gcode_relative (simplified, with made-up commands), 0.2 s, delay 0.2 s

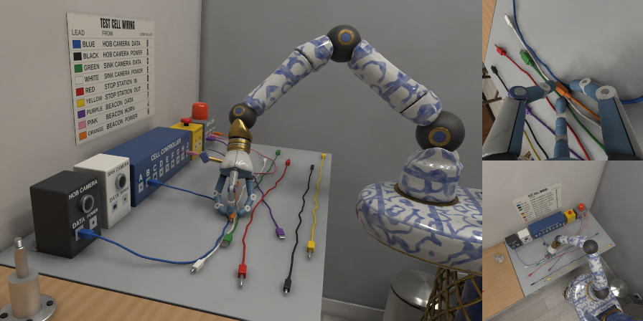R 533 229 20, -10 58 -81, 13 -80 -59, 27, tips 0 -20 147, 19 11 147, -21 8 146. Base. Camera 312 1051 433, 23 -92 -32, -96 -26 7

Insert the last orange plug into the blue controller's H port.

G91 G1 X0.5 Y-0.4 Z-2.2 A4.8 B0.9 C0.1 S20.8
M100 (thumb) 0.0 1.5 -0.4
M100 (index) -2.2 -1.2 -0.5
M100 (middle) 2.6 -1.2 -1.4
